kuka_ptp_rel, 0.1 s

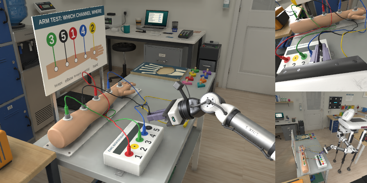R joints -112 72 90 132 136 45 -37, 691 271 100, 90 10 -43, 12 -99 1, 11. Torso joints 558. Base. Camera 349 920 540, 48 -77 -42, -85 -53 0

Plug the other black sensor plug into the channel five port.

PTP_REL {A1 -0.08, A2 -0.59, A3 0.44, A4 -0.13, A5 0.82, A6 -0.10, A7 0.04}
GRIP(0.0)
